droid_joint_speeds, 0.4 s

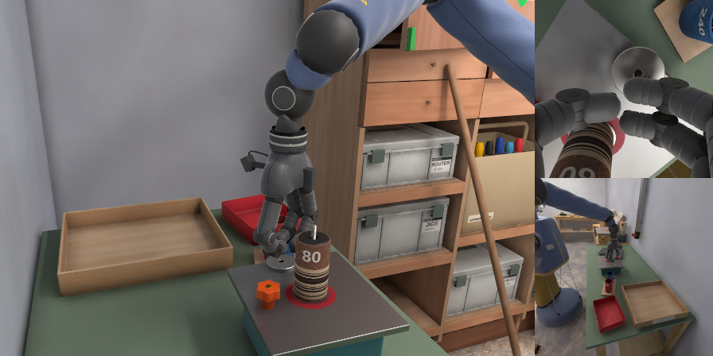R joints 132 21 -122 103 -67 34 -73, 745 -66 952, 0 0 -100, -50 -87 0, 0, tips 0 -14 159, 15 9 160, -15 7 160. Torso joints 467. Camera 727 656 1338, 7 -94 -34, -100 -8 2

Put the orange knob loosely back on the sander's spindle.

[0.01, -0.05, -0.02, -0.06, 0.02, 0.04, -0.25, 0.69, 0.000, -0.064, 0.005, 0.000, 0.073, 0.005, 0.000, 0.072, 0.005, 0.000]
